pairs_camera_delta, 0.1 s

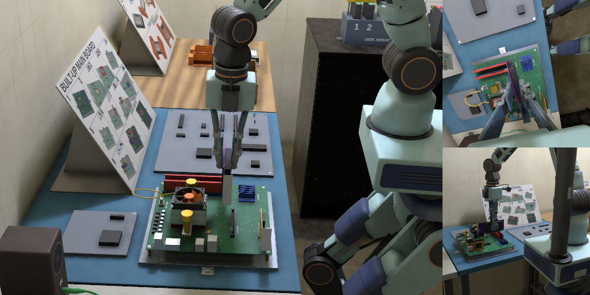R 12 21 1193, -4 88 48, 100 5 -1, 16. Base. Camera 727, 3 -88 -48

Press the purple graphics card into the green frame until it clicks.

position x=+12 y=+32 z=-39 rotation rx=-0.3 ry=+0.0 rz=-0.1 grip=-16
